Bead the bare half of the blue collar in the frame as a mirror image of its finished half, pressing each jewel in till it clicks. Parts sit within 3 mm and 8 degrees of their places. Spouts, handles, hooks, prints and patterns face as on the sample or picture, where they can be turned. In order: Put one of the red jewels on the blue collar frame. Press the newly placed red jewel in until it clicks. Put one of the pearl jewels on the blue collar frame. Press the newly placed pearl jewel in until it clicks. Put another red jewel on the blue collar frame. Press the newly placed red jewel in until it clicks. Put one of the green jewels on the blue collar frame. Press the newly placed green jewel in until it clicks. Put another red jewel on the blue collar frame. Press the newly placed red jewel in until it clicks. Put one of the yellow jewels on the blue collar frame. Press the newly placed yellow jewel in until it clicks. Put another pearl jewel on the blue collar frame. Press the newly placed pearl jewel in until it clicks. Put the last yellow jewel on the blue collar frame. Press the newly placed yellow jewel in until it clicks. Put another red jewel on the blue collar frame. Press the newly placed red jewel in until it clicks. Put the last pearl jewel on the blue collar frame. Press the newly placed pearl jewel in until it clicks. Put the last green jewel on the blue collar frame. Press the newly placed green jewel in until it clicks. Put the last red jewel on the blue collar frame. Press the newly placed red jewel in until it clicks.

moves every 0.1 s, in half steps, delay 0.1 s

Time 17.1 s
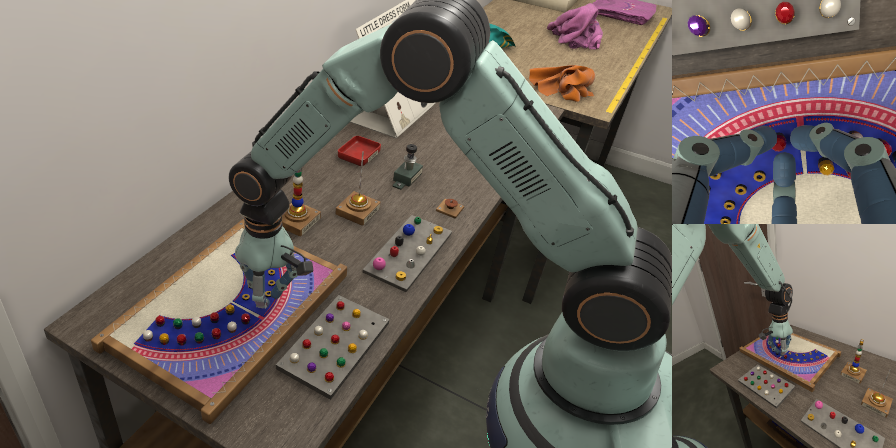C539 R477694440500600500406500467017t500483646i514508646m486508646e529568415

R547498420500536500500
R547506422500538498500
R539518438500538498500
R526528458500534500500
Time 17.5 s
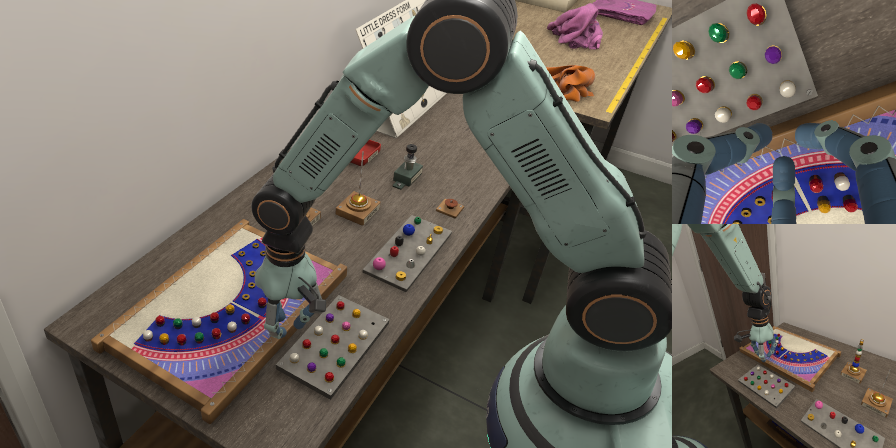C539 R487694423500600501400500493022t500481647i516509646m484509646e534561406

R515528476500530500500
R505522491498526500500
R500512498498516500500
R500504500
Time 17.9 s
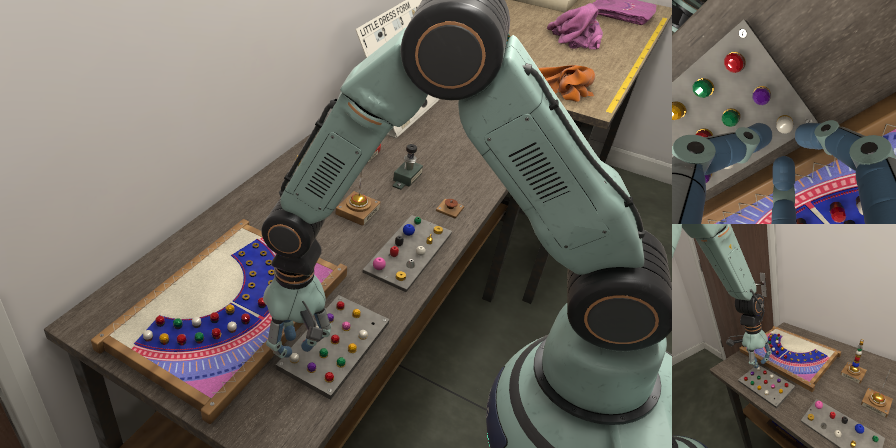C539 R489699419500600500401500515022t500481647i516509646m484509646e532562405

hold
hold
R500514500
R500526498
R498530498
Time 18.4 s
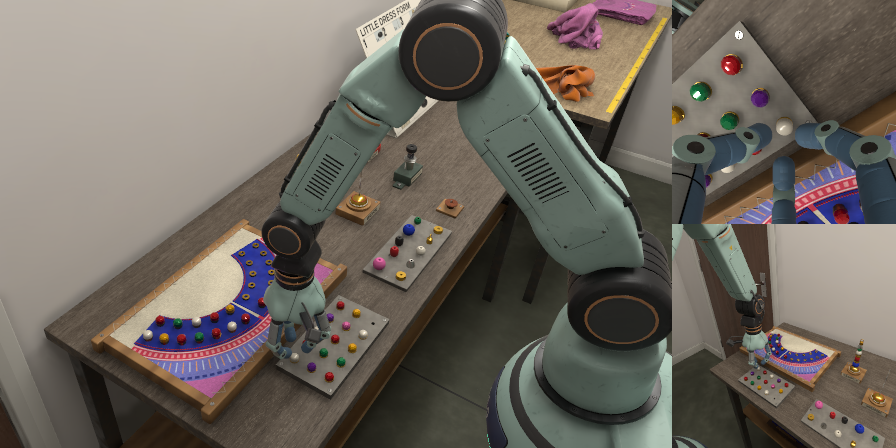C539 R489701418500600500401500516022t500481647i516509646m484509646e531563405

R500528500
R500522500
R500516500
R500512500
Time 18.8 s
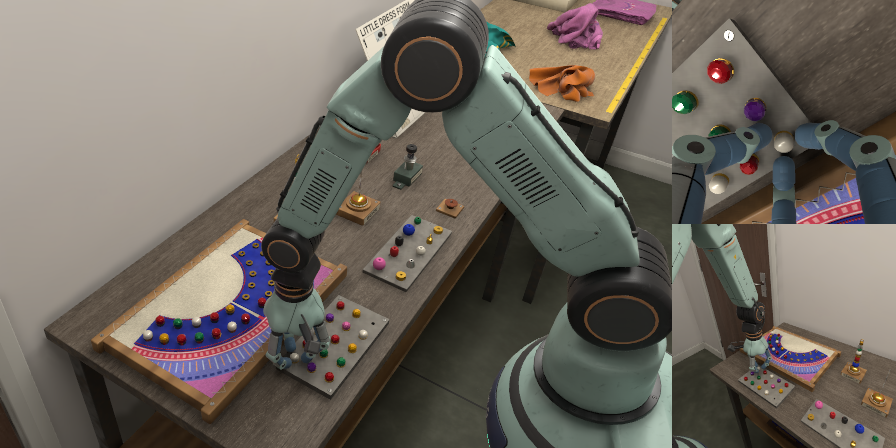C539 R489706418500600500401500516022t500481647i516509646m484509646e527567406

hold
hold
Rt500502500i498499500m502499500
Rt500506498i493496497m507496497
Rt500510496i488493494m512493494
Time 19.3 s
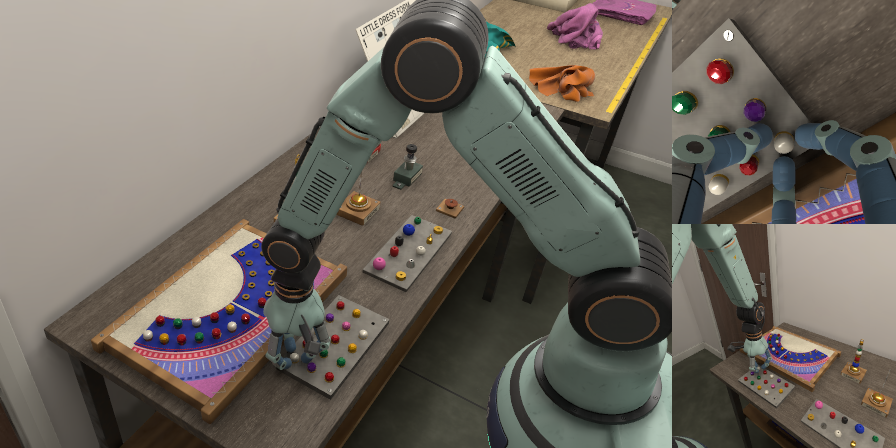C539 R489706418500600500401500516021t500481646i516509646m484509646e527567406

R498510500500500500500t500511496i488493494m512493494
Rt500508497
hold
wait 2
R498500500t500505498i492496496m507496496
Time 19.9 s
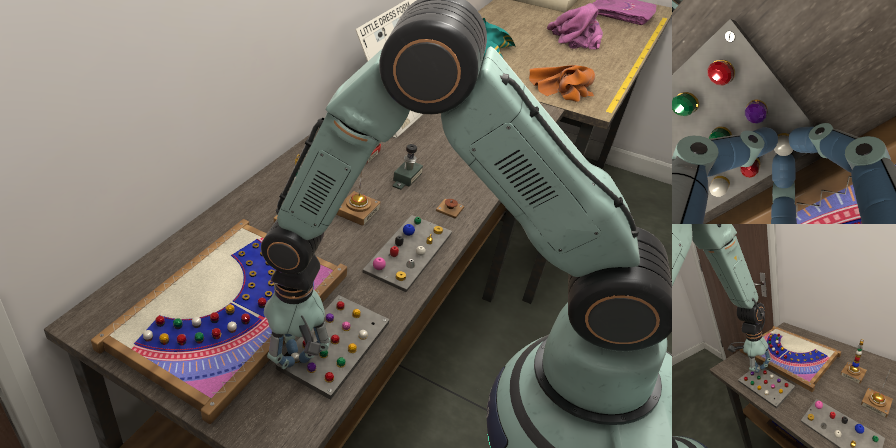C539 R489707418501600500401501516011t500486645i512506644m489506644e527567406

R498488500i493497497m506497497
R496466503500504502500t500504498i494497497
R495448509500506500500i494498498m505498498
R490444530500510500500i495498498
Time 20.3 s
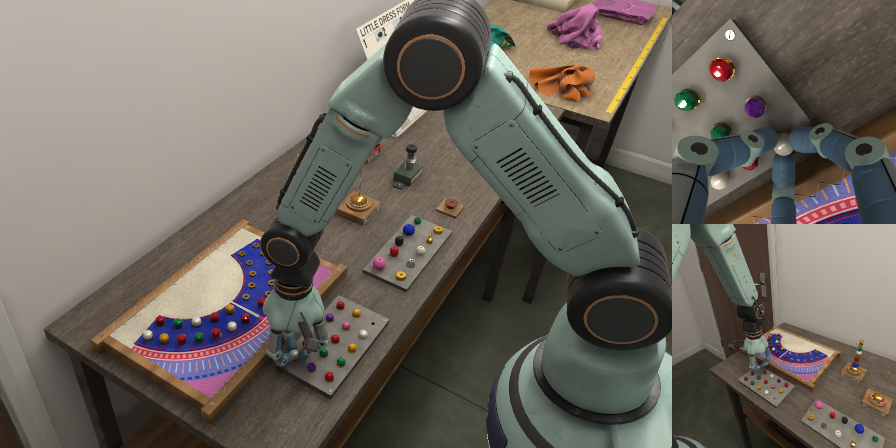C539 R489704419500600500401500517012t500486645i512506644m489506644e529565406

R479450553500514500500t500503499
R468466573500516500500m505498498
R464488584500518500500
R464502586500518500500m504498498
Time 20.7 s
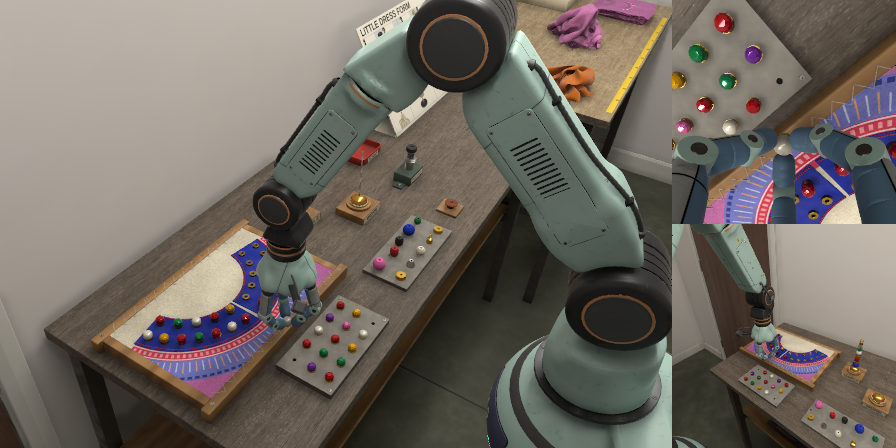C539 R485693429500600500403500526012t500485645i512507645m488507645e533562409

R466504584502518500500
R470506573502516500500
R478506556500514500500
R485508538500512500500
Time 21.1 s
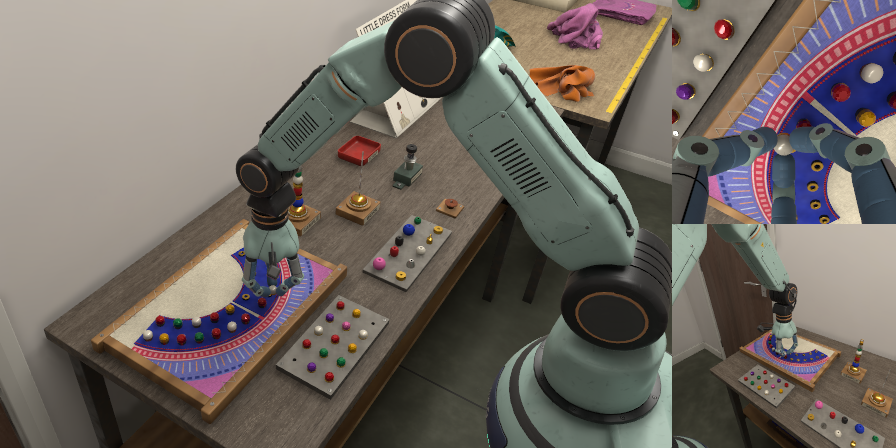C539 R477694447501600500408501538012t500485645i512507645m488507645e530569417

R491510522502508500500
R495506509502504502500
hold
hold
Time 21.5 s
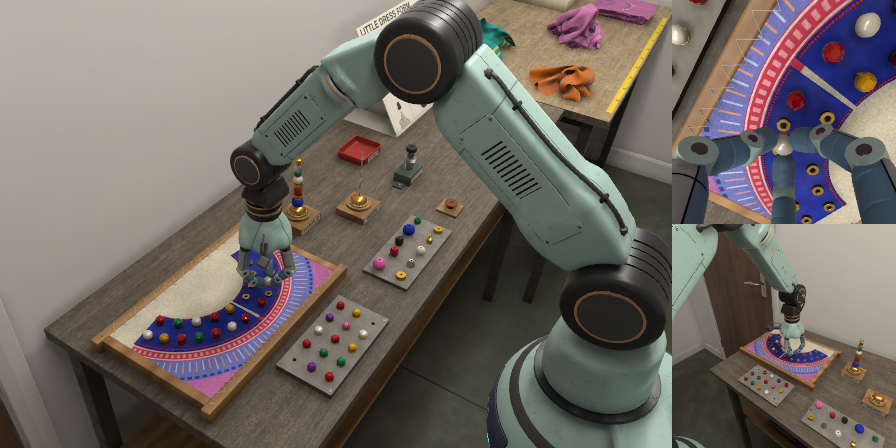C539 R475695452500600500410501544012t500485645i512507645m488507645e528572420

Rm505499498
R500502498
R500512500
R502522500
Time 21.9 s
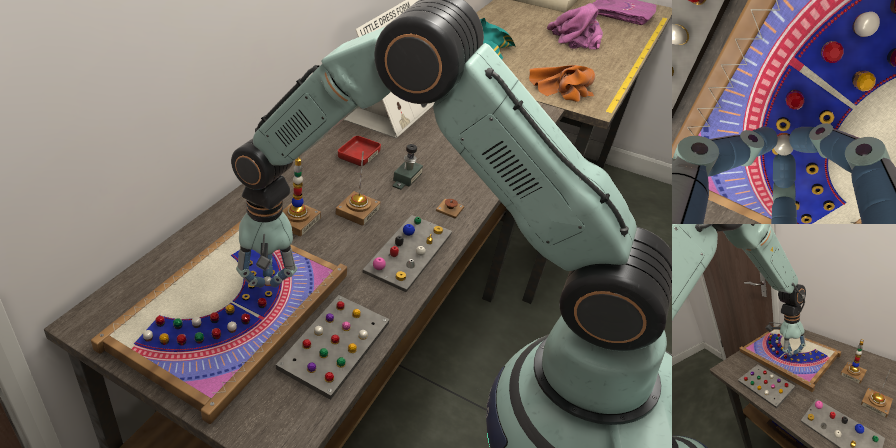C539 R475695452500600500410500544012t500485645i512507645m488507645e528572420

R500524500
R500520500
R500514500
R500510500
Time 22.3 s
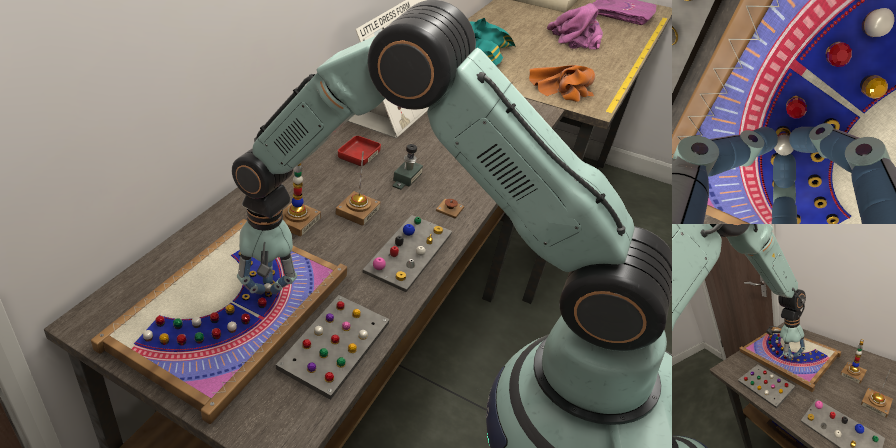C539 R475700452500600500410500544012t500486645i512507645m488507645e526574421

R500506500
R500504500i495498498m504498498
hold
hold
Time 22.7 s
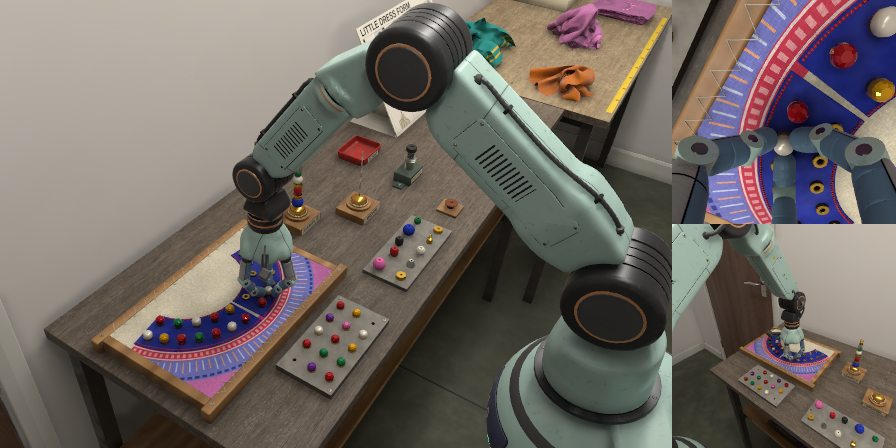C539 R475701452500600500410500544012t500485645i512507645m488507645e526575422

hold
Rt500501500i497499499m502499499
Rt500501500i500499500m501500500
Rt500498500i502501500m498501500
Rt500497500
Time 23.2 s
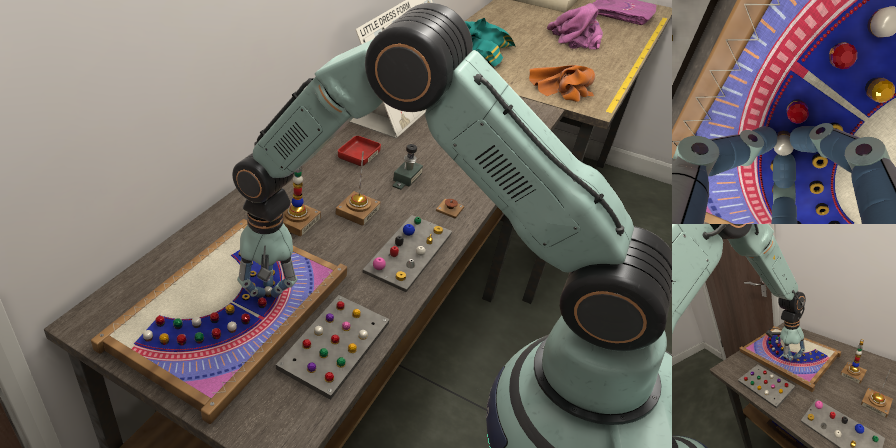C539 R475701452500600500410500544013t500485646i513507645m488507645e525575422

Ri502501500m498501500
Ri501501500
R500496500t500498501i502502501m498501501
R500486500t500498501i502502501m497502501
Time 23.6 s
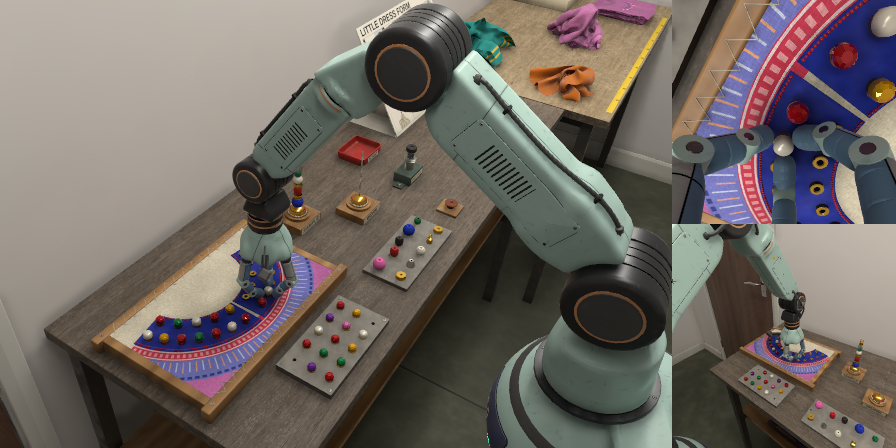C539 R475701452500600500410500544018t500482645i515508645m486508645e525575422

R500480500t500503501i498499501m501499501
R500486500m502499501
R500492500t500505500
Rt500505500i496498500m503498500
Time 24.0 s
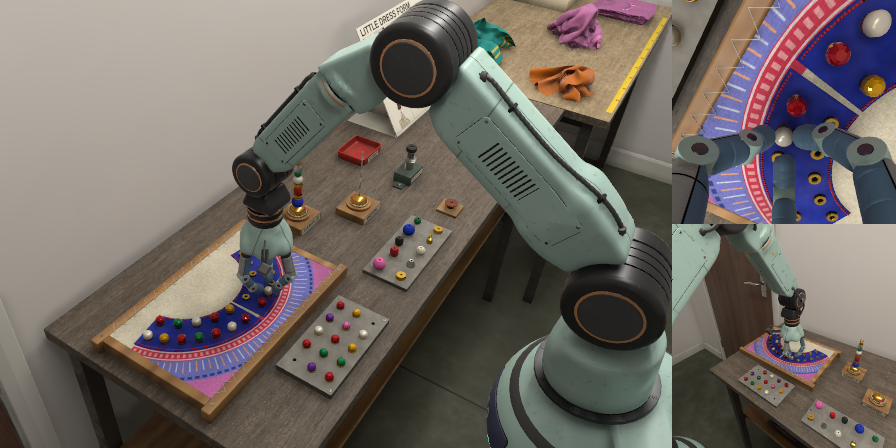C539 R475698452500600500410500544016t500484647i514508646m486508646e527574421

R500498500t500505500i496498500m504498500
Rt500505500i496498500m504497500
R500502500t500505500i496497500m504498500
Rt500505500i496497500m504497500
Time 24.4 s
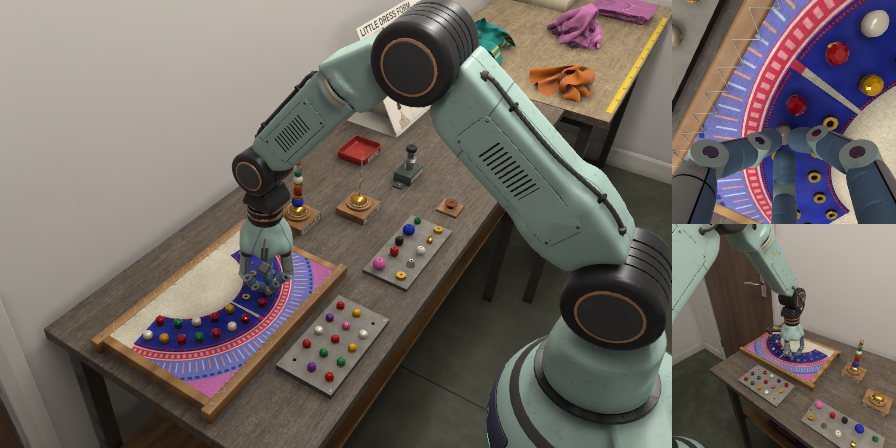C539 R475698452500600500410500544006t500490647i510506646m490506647e527573421

R500506500t500505500i496497500m504497500
R500510500i496497500m504497500
R500514500t500502499i497498499
R500518500t500506496i492495495m508495495
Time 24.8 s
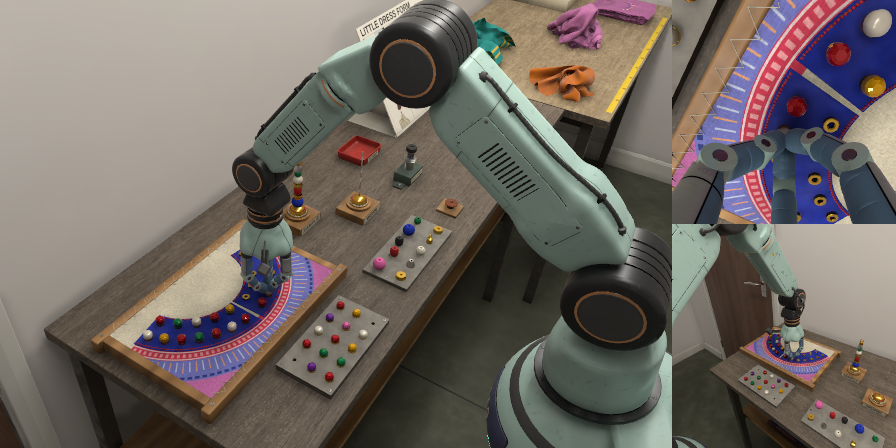C539 R475699452500600500410500544000t500493647i508505648m492505648e527574421

R500522500
R500524500
R500526500
R498526502
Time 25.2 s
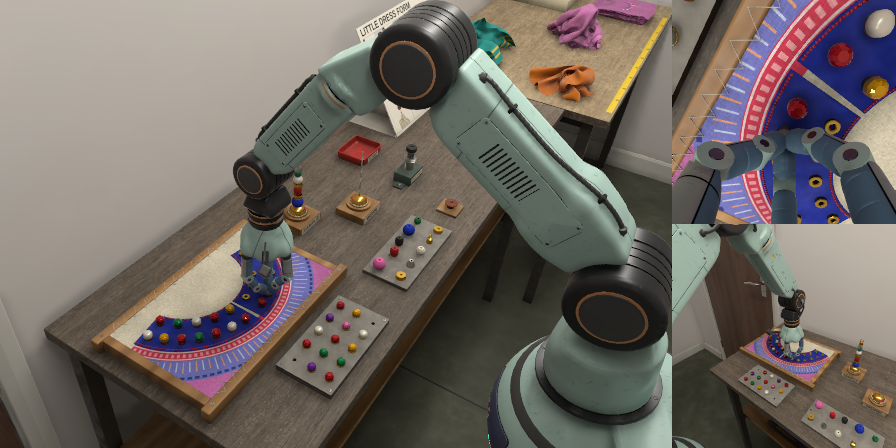C539 R475699452500600500410500544001t500493646i508505647m492505647e526574421

hold
hold
R498512502
R498498500t500506498m507495495
R500490500t500502499i496497497m504498497
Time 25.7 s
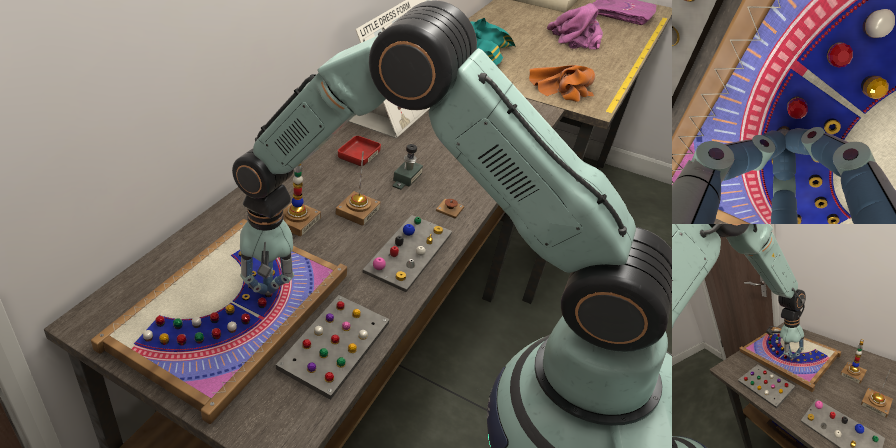C539 R475699452500600500410500544001t500493646i508505647m492505647e526574421

R503482495t500494500i503502499m496502499
R514476482500496500500t500488500i509505500m491505500
R525472464500492500500i509505501m491505501
R540480444500486500500i507504501
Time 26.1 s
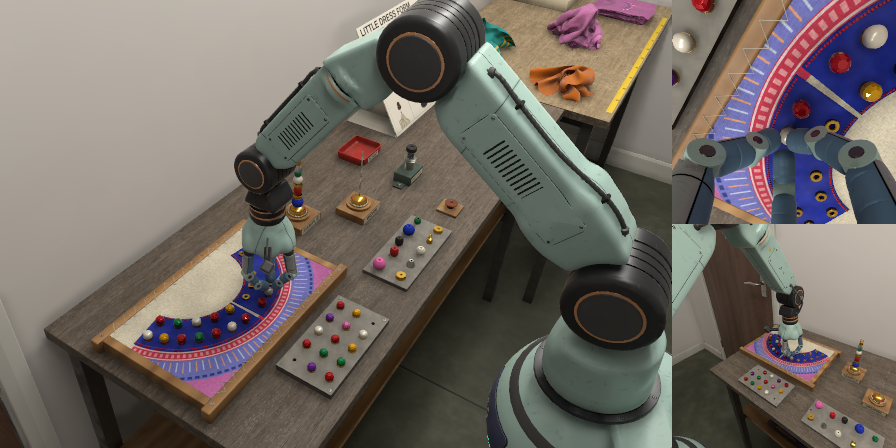C539 R477695450500600500410500543011t500486646i511507646m489507646e528571420

R550490428500482500500
R555498421500480500500
R554506426500480498500
R546518439498478498500
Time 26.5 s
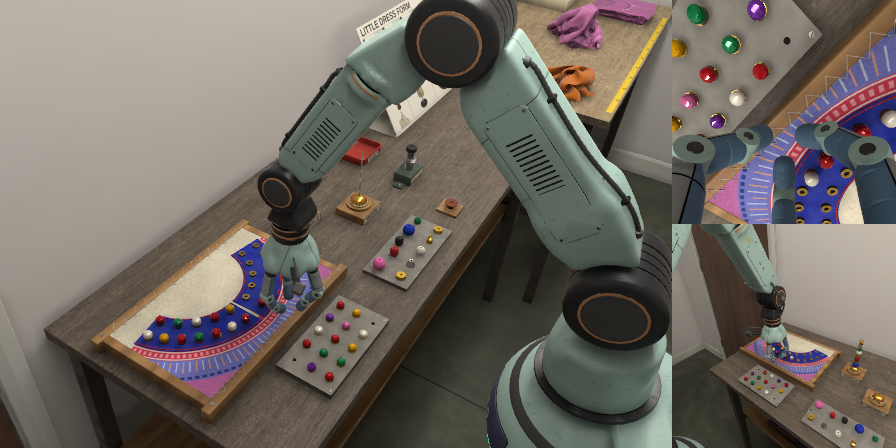C539 R488693434500600501405499530021t500482646i516509647m484509647e534562412

R532528457498480498500
R517528475500484498500
R506522489500488500500
R502512498
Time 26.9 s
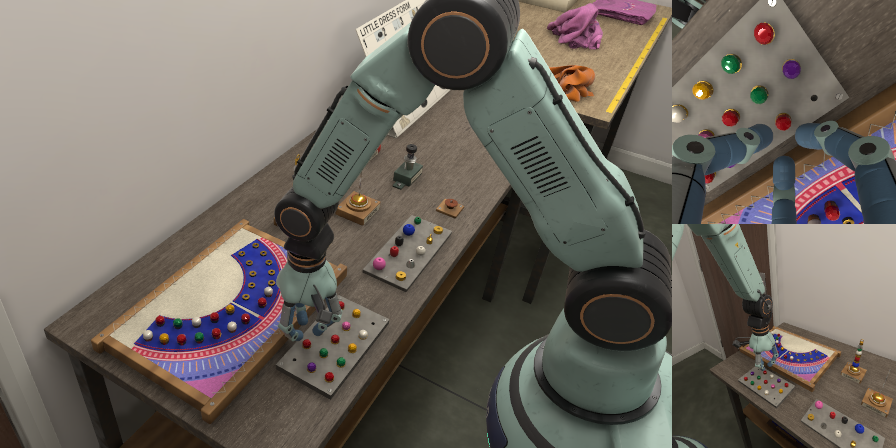C539 R494699426500600501401500517021t500482646i516509647m484509647e534561408

hold
hold
hold
R500514500
R500528500
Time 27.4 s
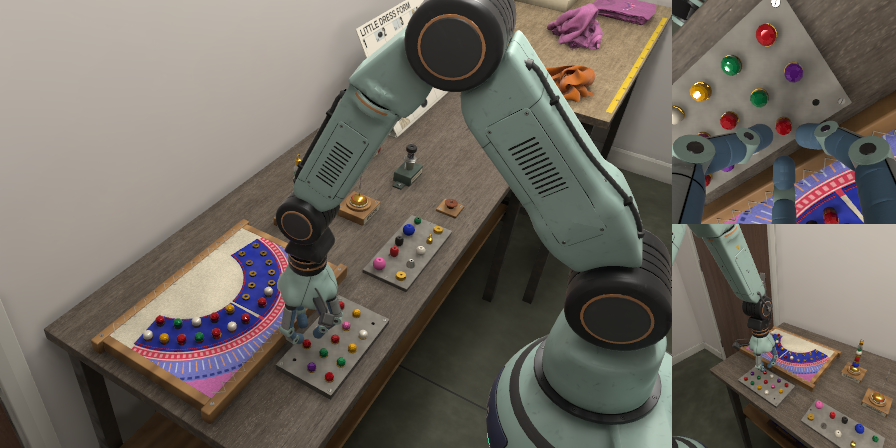C539 R494699426500600500401500516021t500482646i516509647m484509647e534562409

R500532500
R500528500
R500522500
R502516500
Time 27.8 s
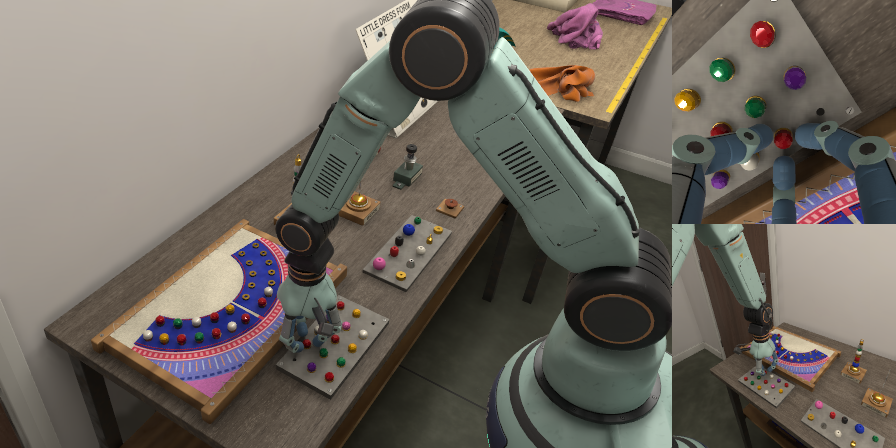C539 R494706426500600500401500516021t500482646i516509647m484509647e530566410

hold
R502510500
Rt500499501
Ri501501501
Rt500500501i500501500
Rt500503499i495497498m505497498
Rt500508496i490494495m510494495
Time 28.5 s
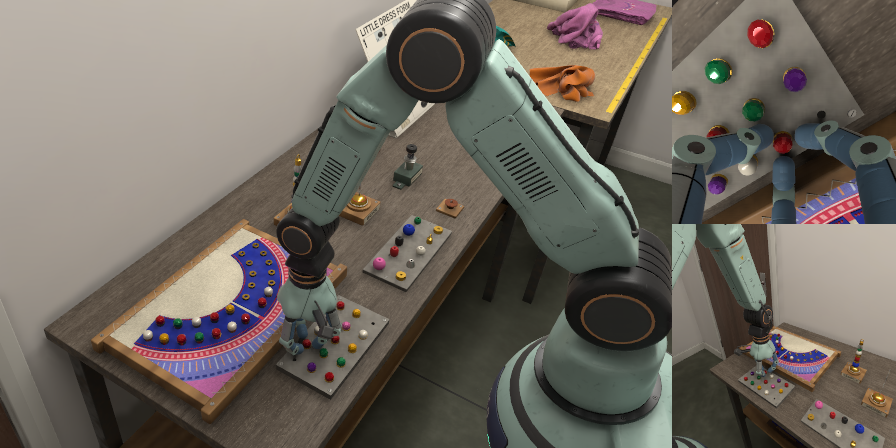C539 R494706426500600500401500516021t500482646i516509646m484509646e529566410

Rt500510495i487492493m513492493
hold
hold
Ri491495496m509495496
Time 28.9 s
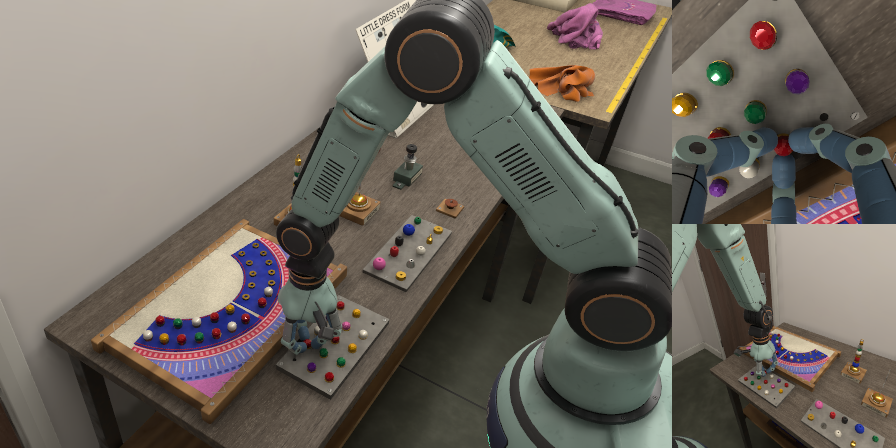C539 R494707426500600500401500516011t500486644i511506644m489506644e529567410

Rt500506498
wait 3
R498498500t500505498i493496496m507496496
R498486500i494497497m506497497
R498466502t500504498
R497448508500502500500i495498497m505498497
